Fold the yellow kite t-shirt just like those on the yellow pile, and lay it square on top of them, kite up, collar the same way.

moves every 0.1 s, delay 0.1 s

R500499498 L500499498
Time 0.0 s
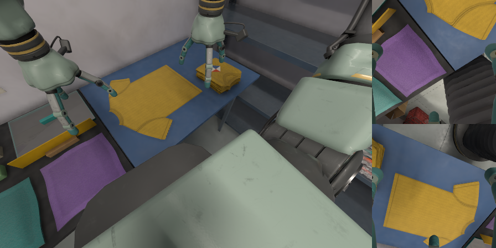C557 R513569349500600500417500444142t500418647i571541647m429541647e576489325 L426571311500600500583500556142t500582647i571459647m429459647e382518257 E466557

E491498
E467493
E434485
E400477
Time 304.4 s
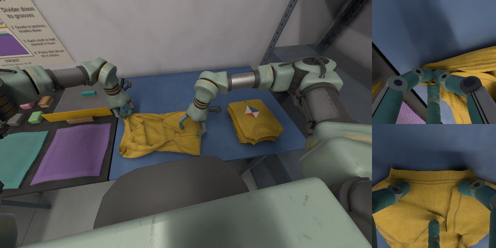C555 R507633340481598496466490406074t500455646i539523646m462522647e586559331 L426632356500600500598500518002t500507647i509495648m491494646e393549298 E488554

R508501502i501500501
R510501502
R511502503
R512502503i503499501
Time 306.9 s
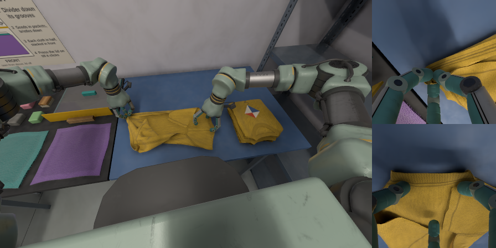C555 R523633346481598496466490406073t500455647i538522647m462522647e598558325 L426632357500600500598500518002t500507647i509495648m491494646e393550298 E488554

R495476496t500521494i473487491m525486491
R490471494501499498500t500522494i473486490m525485490
R485470492501500497500t500494503i508506504m490505504
R478470490501500497500t500486505i517510507
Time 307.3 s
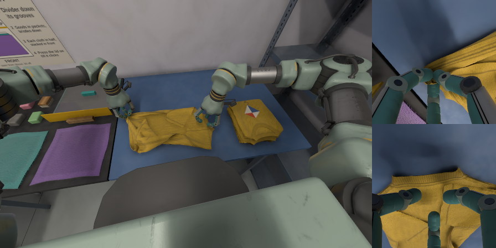C555 R522628344482598497467491406024t500476642i515509640m485509640e598555325 L426632356500600500598500518002t500507647i509495648m491494646e393549298 E488554

R472472487501500497500t500490504i515508506m485509506
R465475484500500497500t500497501i506503501m494504501
R459478482500500497500t500501500i501501500m500501500
R452482479500500497500
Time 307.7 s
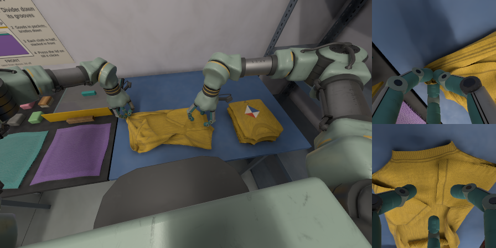C555 R514619341486599498466493406055t500464647i530517647m469517647e590549329 L426632356500600500598500518002t500507647i509495648m491494646e393549298 E488554

R447486477501500496500
R444489476501500496500t500504499i495497499m505497499
R443493476501500496500t500502500i498499500m502499500
R444495476t500505499i494497499m506496499
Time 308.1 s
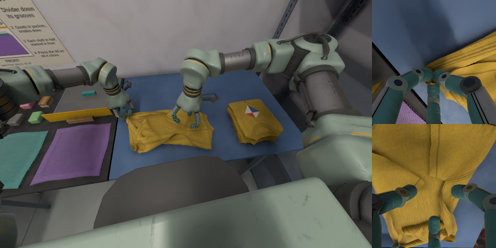C555 R498614335490599498466495406053t500466646i530517646m471517646e574546335 L426632356500600500598500518002t500507647i509495648m491494646e393549298 E488554

R446498476500500497500t500500501i501500500m499500500e436496506
R448499477500500497500
R450500479501500497500i502501501
R454501480501500497500
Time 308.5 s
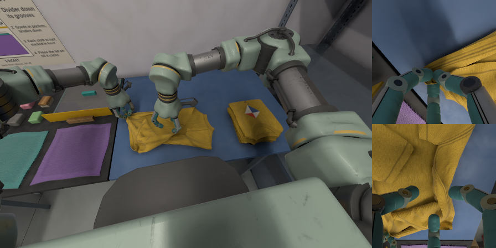C555 R481613327494600499466497406048t500468647i528516646m473516646e553545337 L426632356500600500598500518002t500507647i509495648m491494646e393549298 E488554

R457502482
R461503483501500498500
R464503485500500498500
R468503486500500498500
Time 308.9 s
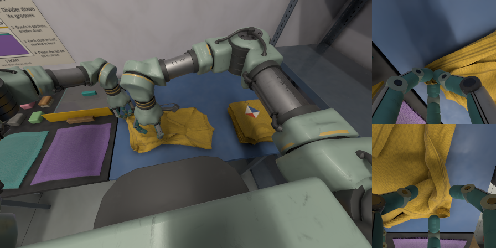C555 R467614322497600499466498406050t500467647i529516647m471516646e536545336 L426632356500600500598500518002t500507647i509495648m491494646e394550298 E488554

R472502488500500498500
R477502489
R482501491501500499500
R489500494
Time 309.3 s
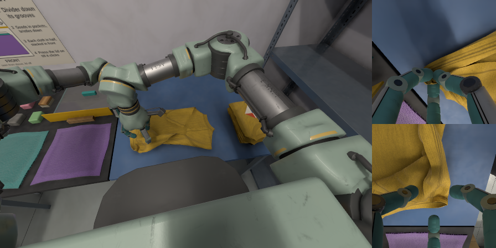C555 R458616318499600499466499406050t500467647i529516647m471516646e525546333 L426632356500600500598500518002t500507647i509495648m491494646e394550298 E488554

hold
hold
hold
R501499499
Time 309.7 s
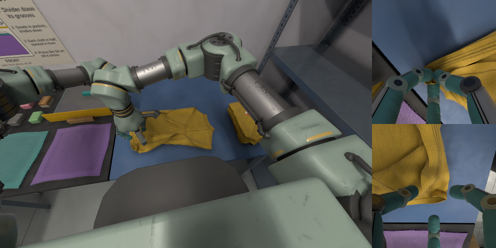C555 R454616317500600500466500406050t500467647i528516647m471516646e521546332 L426632356500600500598500518002t500507647i509495648m491494646e394550298 E488554

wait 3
R502499499
hold
hold
R501502499
R500505498
R498508497
R497510497
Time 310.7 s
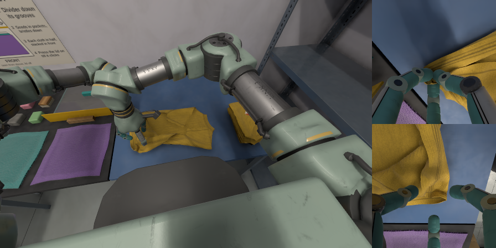C555 R454617317500600500466500406050t500467647i529516647m471516646e521546332 L426632356500600500598500518002t500507647i509495648m491494646e394550298 E488554

R496512497
R496514497
R496516497
R497517497
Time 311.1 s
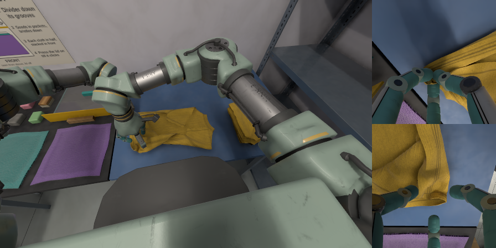C555 R453620316500600500466500406050t500467647i528516647m471516646e519549331 L426632356500600500598500518002t500507647i509495648m491494646e394550298 E488554

R498517497
R498516497
R499516498
R500515499
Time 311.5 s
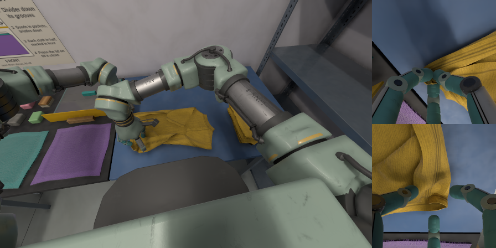C555 R451627315500600500466500406050t500467647i528516647m471516646e518553331 L426632356500600500598500518002t500507647i509495648m491494646e394550298 E488554

R501512499
R501510499
R501506499
hold
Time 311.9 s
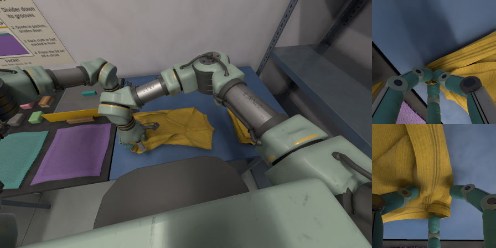C555 R451631315500600500466500406050t500467647i528516647m471516646e517556330 L426632356500600500598500518002t500507647i509495648m491494646e394550298 E488554

hold
hold
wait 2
Rt500506500i495497500m503498501
hold
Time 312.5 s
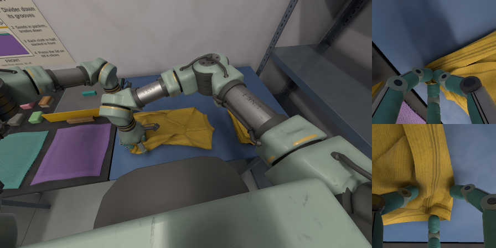C555 R451632315500600500466500406050t500467647i528516647m471516646e517557330 L426632356500600500598500518002t500507647i509495648m491494646e394550298 E488554

Rt500506499m504498500
Rt500506500i495497500m505497500
Rt500506500i495497500m505497500
Rt500505500i495497500m505497500
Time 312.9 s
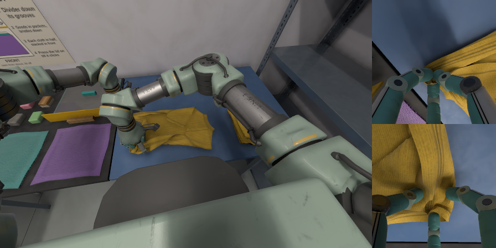C555 R451632315500600500466500406038t500475647i523513647m475514647e517557330 L426632356500600500598500518002t500507647i509495648m491494646e394550298 E488554

Rt500506500i495497500m505497500
Rt500505500i495497500m505497500
Rt500505500i495497500m505497500
Rt500506500i495497500m505497500
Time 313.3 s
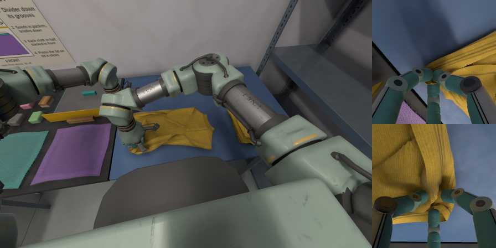C555 R451632315500600500466500406022t500483647i516509647m482510647e517557330 L426632356500600500598500518002t500507647i509495648m491494646e394550298 E488554

Rt500506500i495497500m505497500
Rt500506500i495497500m505497500
Rt500506499i494497499m505497499
Rt500506499i494497499m506497499
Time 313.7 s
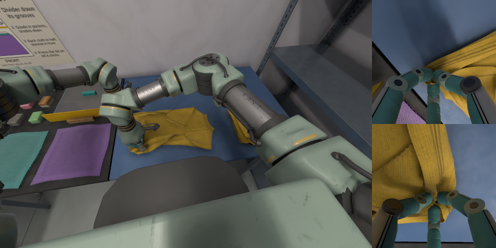C555 R451632315500600500466500406009t500489647i511506647m488507647e517557330 L426632356500600500598500518002t500507647i509495648m491494646e394550298 E488554

Rt500506500i495497500m505497500
Ri495496500m505497500
Rt500505499i493495499m506496499
Rt500502498i492494498m508496498
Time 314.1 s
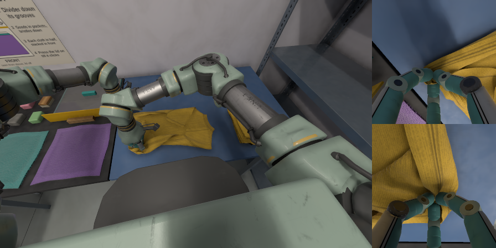C555 R451632315500600500466500406004t500492649i509506649m490506648e517557330 L426632356500600500598500518002t500507647i509495648m491494646e394550298 E488554

Rt500510495i489493493m510494494
Rt500521489i477486483m522487485
Rt500530481i467481470m532482472
Rt500532478i464478466m534479468
Rt500531479
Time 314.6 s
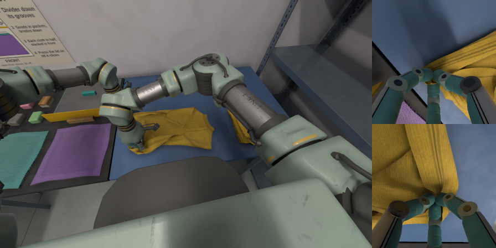C555 R451632315500600500466500406001t500493648i506506649m493506648e517557330 L426632356500600500598500518002t500507647i509495648m491494646e394550298 E488554

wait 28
R500496498 L501496499
R500493497 L502493500
R498489496 L503489500
R498487495 L503486500
R497484494 L504484500
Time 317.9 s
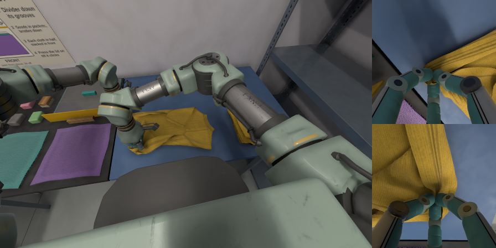C555 R451631314500600500466500406001t500493648i506506649m493506648e517556330 L426631356500600500598500518002t500507647i509495648m491494646e394549298 E488554

R497483493 L504482501
R497482492 L504481501
R497481492 L505480501
R497480492 L506479501
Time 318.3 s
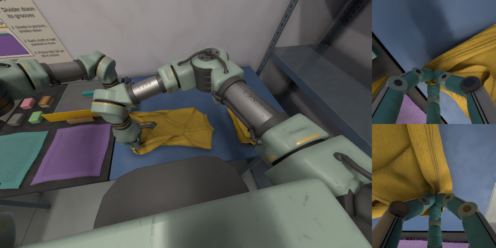C555 R449626313500600500466500406001t500493648i506506649m493506648e516553330 L427626357500600500598500518002t500507647i509495648m491494646e394546298 E488554

R497479491 L507479501
R498479490499500500500 L507479502
R498479490 L507479502
R499479490 L508479501
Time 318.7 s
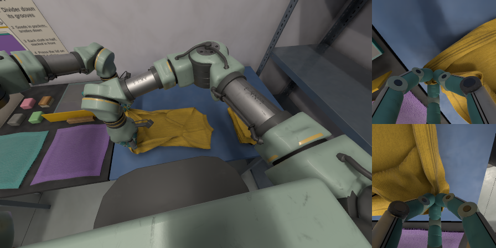C555 R448620310500600500466500406001t500493648i506506649m493506648e514549329 L429620358500600500598500518002t500507647i509495648m491494646e395542298 E488554

R499479490 L508479501
R500480490 L508480501
R500482491 L508482501
R500483491 L507483501
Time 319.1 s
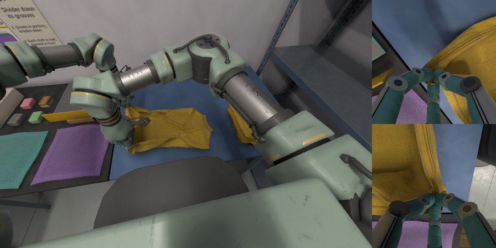C555 R447614307500600500466500406001t500493648i506506649m493506648e513545328 L431614359500600500598500518002t500507647i509495648m491494646e396538299 E488554

R500484492 L507484501
R501486493 L506487501
R501489494 L506489500
R501492496 L504492500
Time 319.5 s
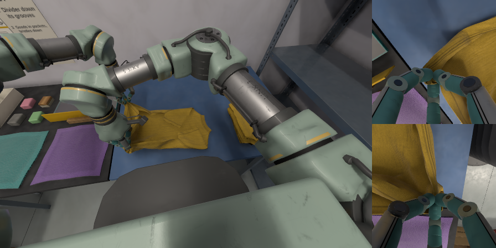C555 R447609305500600500466500406001t500493648i506506649m493506648e513542328 L433609359500600500598500518002t500507647i509495648m491494646e398536299 E488554

hold
hold
hold
hold
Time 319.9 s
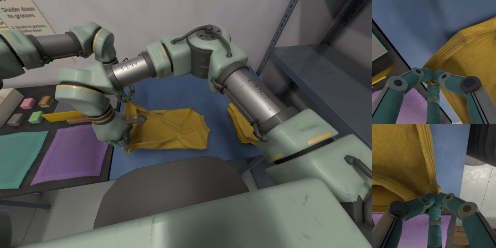C555 R447607304500600499466499406001t500493648i506506649m493506648e512541328 L433607360500600500598500518002t500507647i509495648m491494646e398535299 E488554

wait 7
R501500497 L500500500
R501502496500500501500 L499502501
R500505493500500502500 L497505502
R500506492500500503500 L495506503
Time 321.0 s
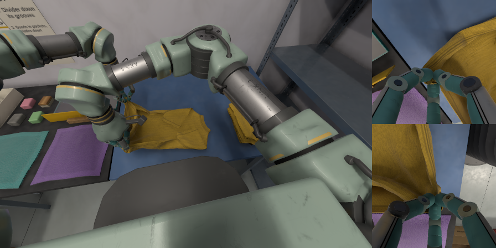C555 R447608304500600499466499406001t500493648i506506649m493506648e512541328 L433608360500600500598500518002t500507647i509495648m491494646e399535299 E488554

R500508492500500504500 L494507503
R500509491499500504500 L494508504
R500510490499500505500 L493510504
R499511489499500505500 L493511504
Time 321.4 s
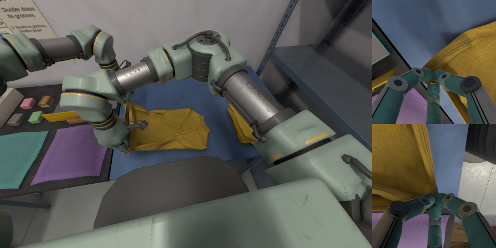C555 R446610302497600499466498406001t500493648i506506649m493506648e513544328 L431610361500600500598500518002t500507647i509495648m491494646e399537300 E488554

R499512490500500505500 L492512504500501501500
R499513490499500505500 L492512505
R499513491499500505500 L492513505
R499514491499500505500 L493513504
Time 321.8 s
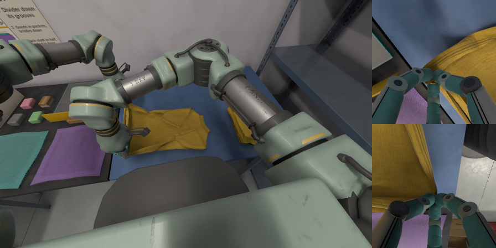C555 R446614299492600499466496406001t500493648i506506649m493506648e514548329 L429614362500600500598500517002t500507647i509495648m491494646e399539300 E488554

R499514492499500505500 L494514504
R499514492499500505500 L494514503
R499514493499500505500 L495514503
R499515494499499505500 L495513503
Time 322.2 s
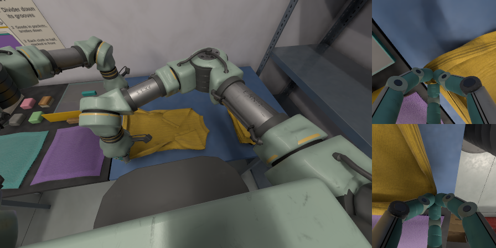C555 R445619296486599497466493406001t500493648i506506649m493506648e515554329 L426619364500600499599500517002t500507647i509495648m491494646e399543301 E488554

R499514495500499505500 L496513502
R499514496499500504500 L496513502
R499512496499500504500 L497512501
R500511496499500503500 L498510501
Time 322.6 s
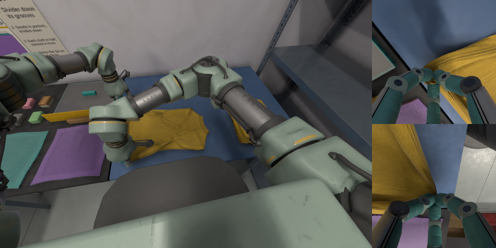C555 R444624295480598497467490406001t500493648i506506649m493506648e516559330 L424624365500600499599501517002t500507647i509495648m491494646e399546302 E488554

R500510497500500503500 L498508501
R501508497 L498506501
R501505498500500502500i468478468m533479469 L499504501
hold
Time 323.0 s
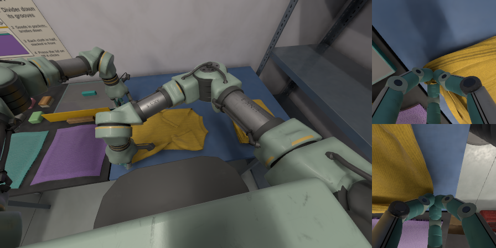C555 R443628295477597496467489406000t500493648i504506648m493506648e517563330 L423628366499600500599501517002t500507647i509495648m491494646e400548302 E488554

hold
hold
hold
hold
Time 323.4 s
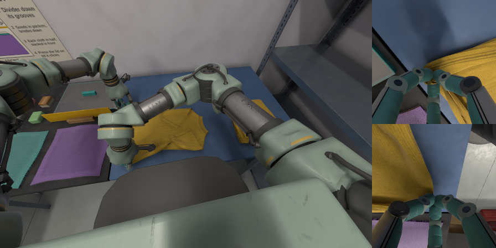C555 R443629295476597496467488406000t500493648i504506648m493506648e518564330 L423629366499600500599501517002t500507647i509495648m491494646e400549302 E488554

L501498499
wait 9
R503500499500500499500 L503500499
R505502499 L505501499
R507504500500500498500 L508503500
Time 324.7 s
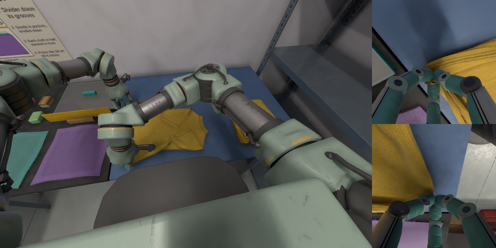C555 R443629295476597496467488406000t500493648i504505648m493506648e518564330 L423629366499600500599501517002t500507647i509495648m491494646e400549302 E488554

R508505500500499497500 L509503500
R509505500500499496500 L511504500
R510505500501500496500 L511504500
R511505501501500496500 L513504500
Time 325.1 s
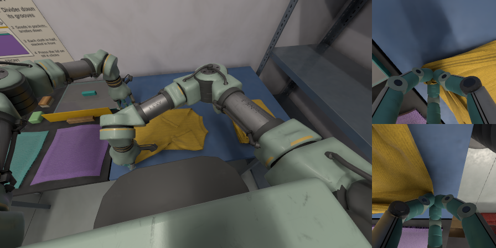C555 R445631295480598496467490406000t500493648i504505648m493506648e518564330 L426630366499600500599501517002t500507647i509495648m491494646e401550303 E488554

R513505501501500496500 L513503501
R514504501500500496500 L514502501
R513502501500500496500 L513502501501499499500
R513501501500500496500 L513501501
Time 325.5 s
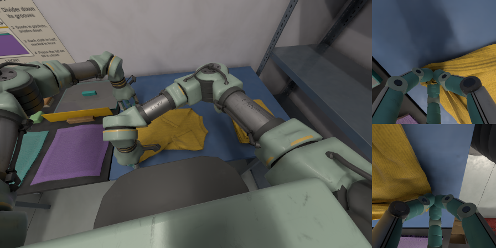C555 R449633296484599497466492406000t500493648i504505648m493506648e519564330 L429632367499600500599501517002t500507647i509495648m491494646e404551304 E488554

R512501501501500496500 L512500500
R511501501 L511500500500500500500
R510500500501500497500t500530480i468479469m532479470 L510499500
R507499499t500522485i476483478m525483479 L507499500
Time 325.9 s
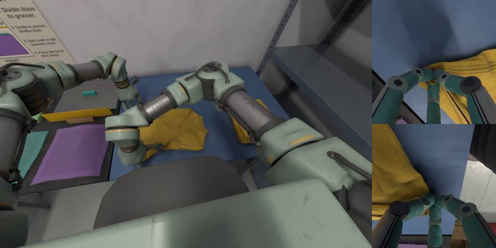C555 R452633296488599498466494406000t500493648i504505648m493506648e520563331 L433632367500600500598500518002t500507647i509495648m491494646e405552305 E488554

R505498497t500510493i490491491m512491491
R503498496t500492498i509502498m494501498
R502498495t500498499i504500499m499498499
R502498494t500491500i512505501m492503500
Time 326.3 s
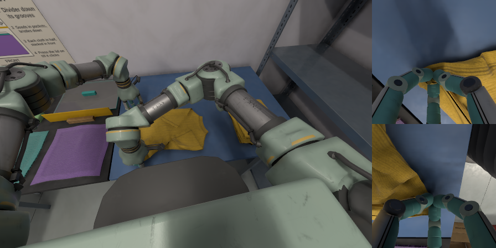C555 R454633296490599498466495406001t500491647i505504646m492506647e520562331 L434632367500600500598500517002t500507647i509495648m491494646e406552305 E488554

R502497493t500495500i506503501m495502500
R502496492t500489500i510506500m490506500
R502495491t500497500i503502500m497502500
R502492491t500492500i508505500m492505500
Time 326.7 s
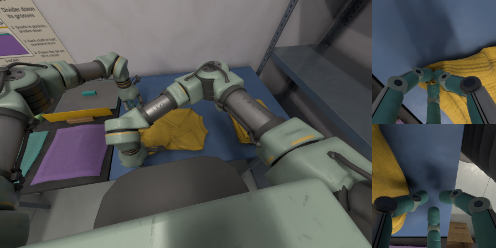C555 R454633294490599498466495406018t500482646i515508646m485508646e519562331 L434632367500600500598500517002t500507647i509495648m491494646e406552305 E488554

R503489491t500496500i504502500m496503500
R503485495t500492500i507504500m493505500
R504481500t500496500i504502500m497502500
R506477504t500493500i507504500m494503500
